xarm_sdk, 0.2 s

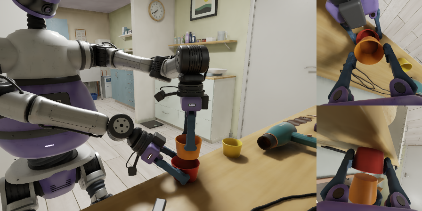R 626 225 25, 55 61 -57, -75 67 0, 75. L 635 240 117, 0 0 -100, -75 66 0, 71. Camera 964 -125 333, -76 60 -25, 62 78 -1
right.set_servo_cartesian([625.6, 225.0, 25.0, 179.8, 55.2, -131.9])
right.set_gripper_position(634)
left.set_servo_cartesian([634.9, 240.2, 116.6, 180.0, 0.2, -131.7])
left.set_gripper_position(604)

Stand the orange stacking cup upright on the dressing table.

right.set_servo_cartesian([625.6, 224.9, 24.8, 179.8, 55.2, -131.9])
right.set_gripper_position(604)
left.set_servo_cartesian([646.3, 270.6, 116.8, 180.1, 0.1, -131.6])
left.set_gripper_position(575)
